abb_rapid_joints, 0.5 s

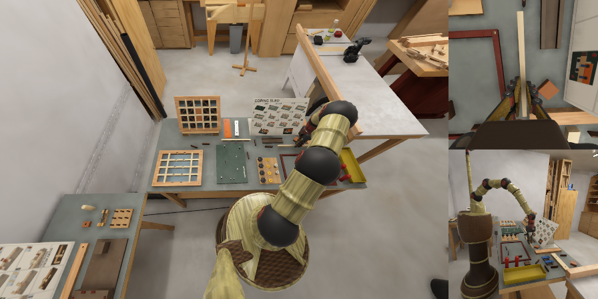R joints 47 51 27 63 0 38 -125, 511 -509 909, 1 -1 -100, 98 -20 1, 11. Torso joints 413. Base. Camera 45 168 1888, 48 -10 -87, -22 -98 0
MoveAbsJ [46.7,51.1,27.0,63.5,0.0,37.5,-125.1], vmax, fine, tool0;
g_MoveTo 11.3;
Set_torso [412.8];
Set_base [0.0,0.0,0.0];

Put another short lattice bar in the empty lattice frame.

MoveAbsJ [41.1,36.5,30.7,76.5,0.0,36.2,-111.0], vmax, fine, tool0;
g_MoveTo 0.4;
Set_base [-0.1,0.0,0.0];
